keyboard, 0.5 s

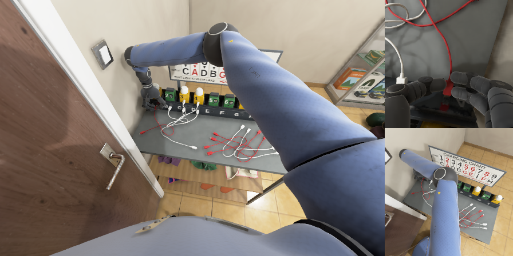R -246 674 691, 4 100 0, -100 4 5, 7, tips 0 -16 158, 15 12 160, -15 16 161. Base. Camera 715, 0 79 62, 100 0 0

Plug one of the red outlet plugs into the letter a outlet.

> d2 r1 w11 x7
